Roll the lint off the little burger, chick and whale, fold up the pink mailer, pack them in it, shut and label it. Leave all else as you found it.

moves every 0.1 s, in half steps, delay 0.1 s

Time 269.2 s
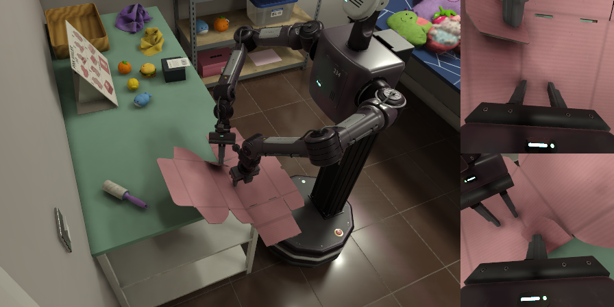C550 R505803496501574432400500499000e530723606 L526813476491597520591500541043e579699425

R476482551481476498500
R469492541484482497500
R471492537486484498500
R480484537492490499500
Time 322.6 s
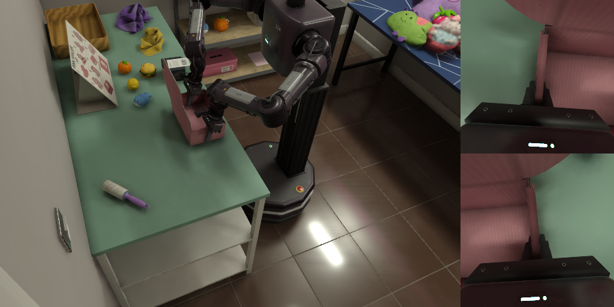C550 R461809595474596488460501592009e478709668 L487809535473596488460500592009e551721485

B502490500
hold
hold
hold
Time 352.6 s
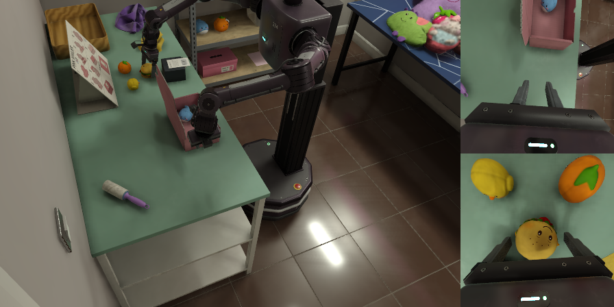C550 R404809658483598489446500584110e481707686 L487764484492592539591491540034e564678480

R500498500500500500460
R503498499500500500460
hold
R504498500500500500463
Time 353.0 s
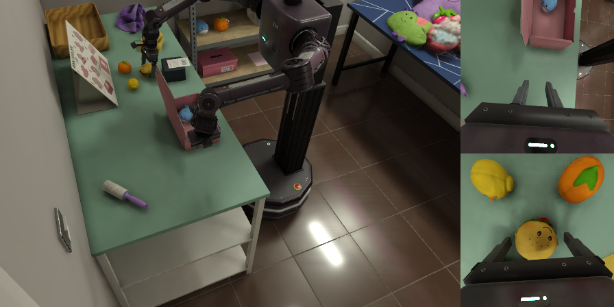C550 R404809658483598488446500584107e481707686 L487764484492592539591491540034e564678480

hold
hold
hold
hold
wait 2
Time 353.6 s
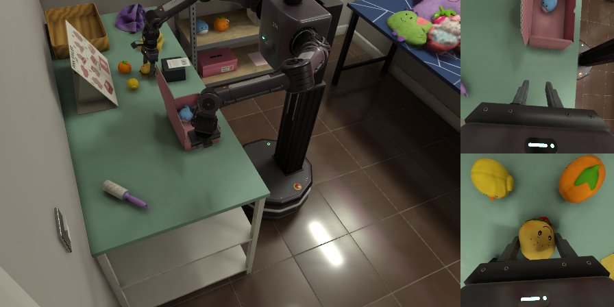C550 R404809658483598488446500584070e481707686 L487764484492592539591491540034e564678480

hold
hold
hold
hold
hold
hold
hold
R503496499
hold
R503498499
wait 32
R505448498e499472506
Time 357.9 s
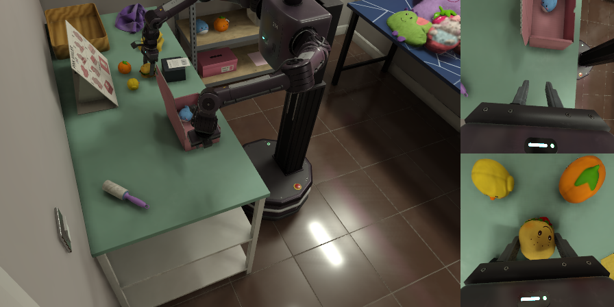C550 R404809658483598488446500584070e481707686 L487764484492592539591491540034e564678480

R510400493
R527388479500496500500
R548404460500490500500
R563424440501486498500
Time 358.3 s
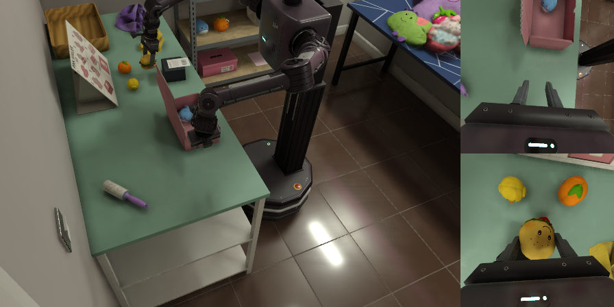C550 R408790654483598488444500583070e484699692 L487764484492592539591491540034e564678480

R573442429503482499500
R578462421503482499500
R582476418501482498500
R583486414499482497500
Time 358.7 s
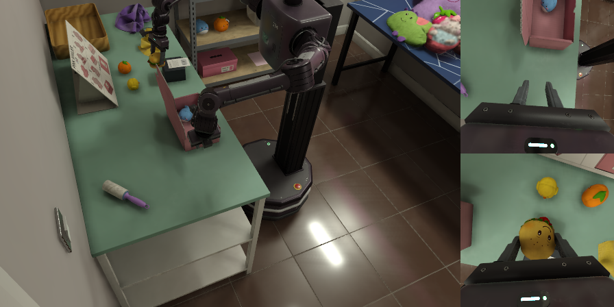C550 R423779638485598487433499575070e487695697 L487764484492592540591491540034e564678480

R583492414498482499500e485490478
R582494413500482500500
R580494413500482500500
R579496410501484498500
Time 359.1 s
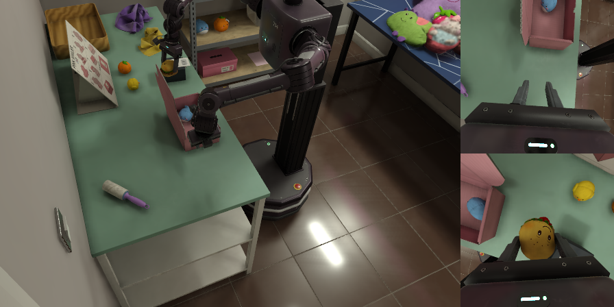C550 R441778619487598485424499565070e485693694 L487764484492592539591491540034e564678480

R575494408498484499500
R570496406498482499500
R563496401498482499500e465490421
R557496396500482500500
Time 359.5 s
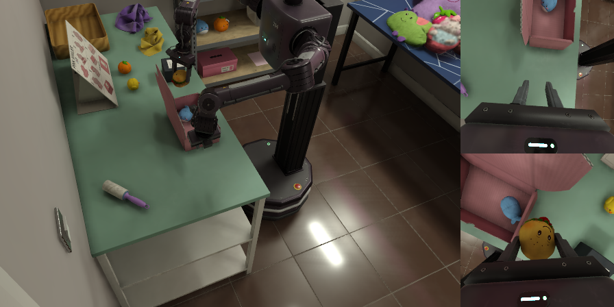C550 R455777601489598484417500556070e479693683 L487764484492592540591491540034e564678480

R553494394500482500500
R550496395498482499500
R548496395498482499500
R545494393497482501500
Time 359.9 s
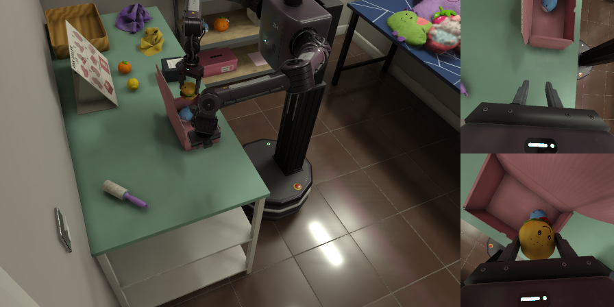C550 R468776575492598482409500542070e472692662 L487764483492592540591491540034e564678480

R543496392497484501500e502494392
R538498392497486501500
R531502395499488502500
R512532413500492500500
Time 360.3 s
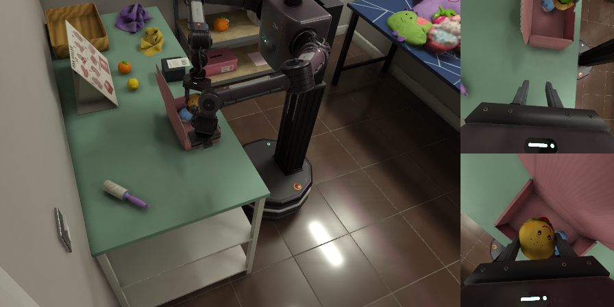C550 R476776551493598480405500531070e472691639 L487764483492591540591491540034e564678480

R493564440
R490574474
R495566496
R499540506
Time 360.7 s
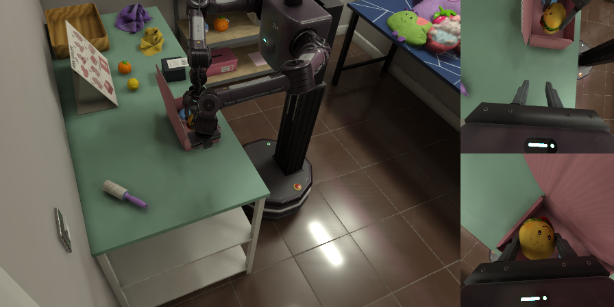C550 R476789539494598481404500529070e476697623 L487764483492591540591491540034e564678480

hold
hold
hold
hold
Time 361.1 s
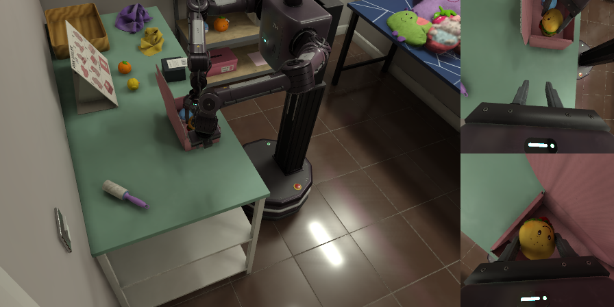C550 R476793539494598480404500529070e476700623 L487764483492591540591491540034e564678480

hold
R500498504
R499498506
hold
hold
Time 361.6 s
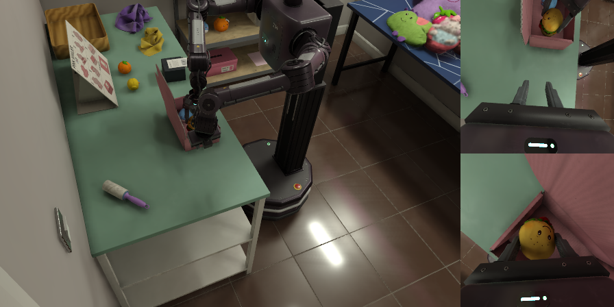C550 R476793540494598480404500529070e476700623 L487764483492591540591491540034e564678480

hold
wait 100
R499514508
R497534512
R498556510
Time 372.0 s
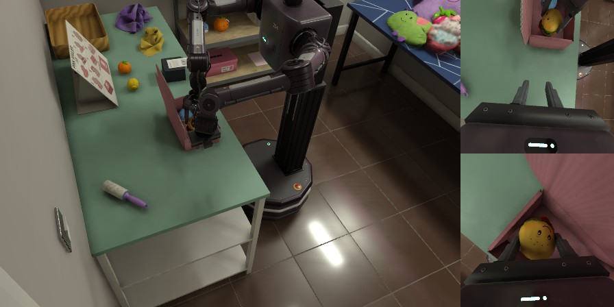C550 R475795540494598480404500529070e476701624 L487764483492591540591491540034e564678480

R500566504
R501552503
R502528501499500502532
R501510503
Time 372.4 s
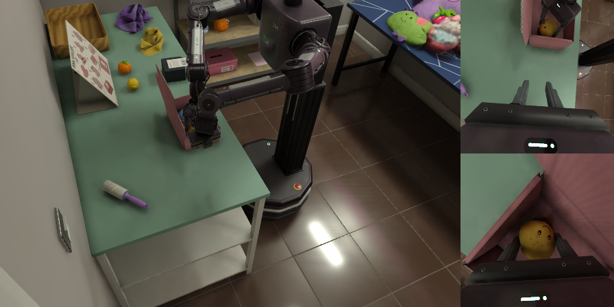C550 R475807541494598481404500529070e477707623 L487764483492591540591491540034e564678480

R501502503
hold
hold
hold
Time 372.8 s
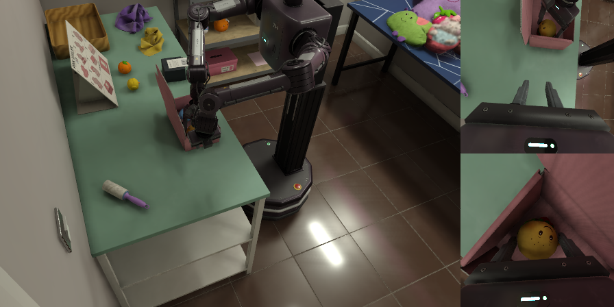C550 R475808541493598480404499529094e477708622 L487764483492591540591491540034e564678480

hold
hold
hold
hold
R501492503
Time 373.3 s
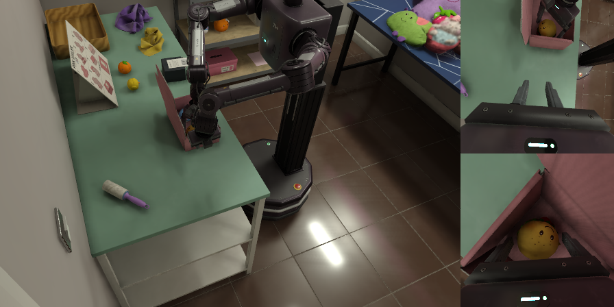C550 R475808541493598480404499529102e477708622 L487764483492591540591491540034e564678480

R501464503
R501440503
R501454503
hold
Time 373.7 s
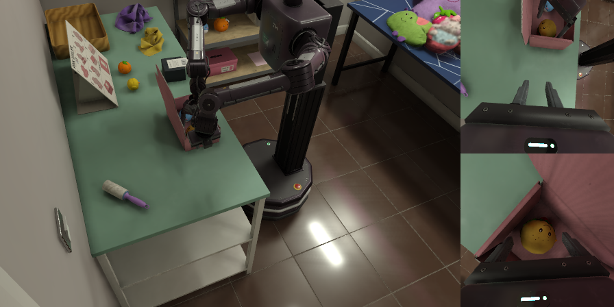C550 R475801541493598480404499529102e476705623 L487764483492591540591491540034e564678480

R501498503
hold
R501496503
R503476503
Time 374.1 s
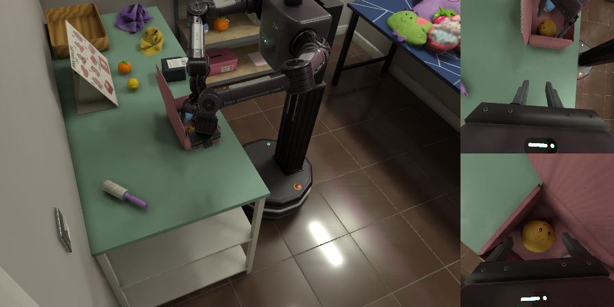C550 R475799541493598480404499529102e476704624 L487764483492591540591491540034e564678480

R503454503
R501444503
R500448511500502500497
R490462552500508500500
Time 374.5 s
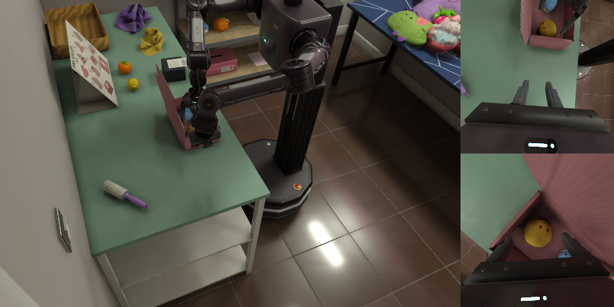C550 R475790541493598480404499529102e475700625 L487764483492591540591491540034e564678480

R480474596497516501500e478480591
R473482617497520503500
R470486618497520503500
R465488614498520504500
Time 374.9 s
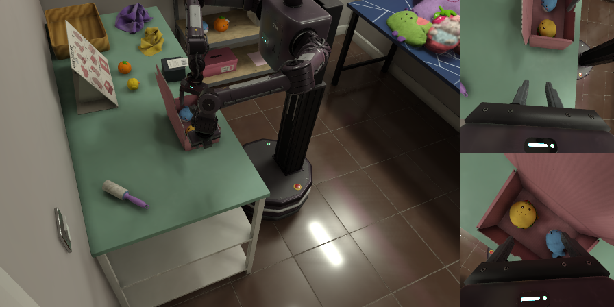C550 R470785561489597479409499541099e472695643 L487764484492591540591491540034e564678480

R459492609498520504500
R453496606498520504500
R450498609497522503500
R450498609497520503500e532496597
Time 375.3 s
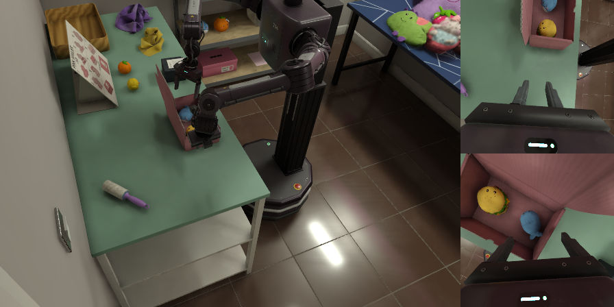C550 R461783585483596480416497554099e473695667 L487764483492591540591491540034e564678480

R448496608497520503500
R439496600497520503500
R428498591496520505500
R412498575496520505500
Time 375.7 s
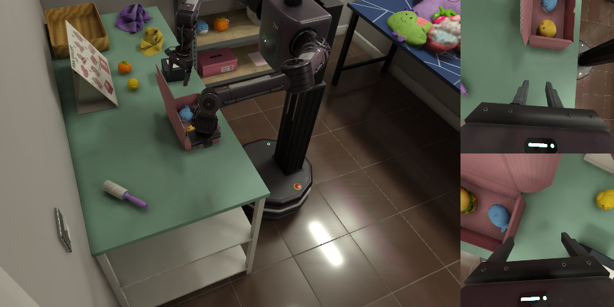C550 R448783607478595479426498567099e482695688 L487764484492592540591491540034e564678480

R401498561497520503500
R394498552495520502500
R392498547494520504500e490500487
R393496545493520506500e487496481
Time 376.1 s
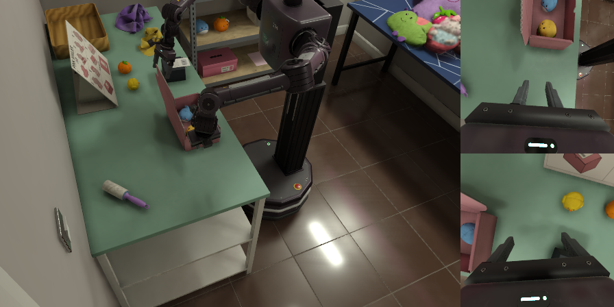C550 R425783621473594479437499578099e485697694 L487764484492592540591491540034e564678480

R393496545496518505500
R392498547497512503500
R401498542
R440498526
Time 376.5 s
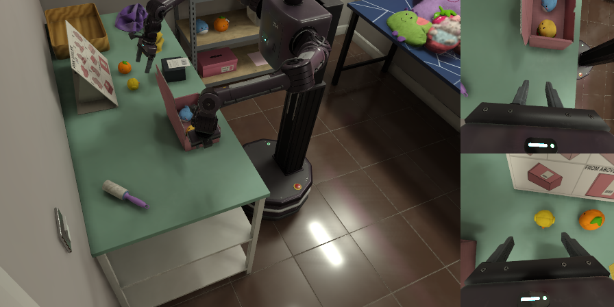C550 R401783631469593479446501584099e482697689 L487764484492592539591491540034e564678480

hold
hold
hold
R502496501
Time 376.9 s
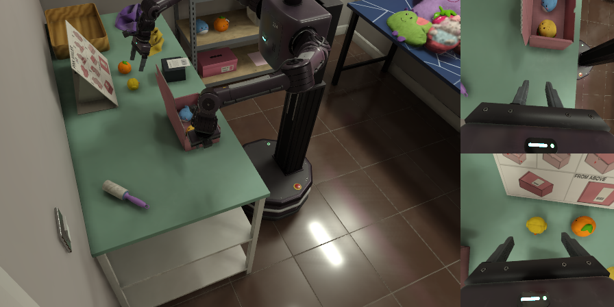C550 R396783633469593479446501584099e480697685 L487764484492592539591491540034e564678480

hold
R497522497
R489562491
R480592485
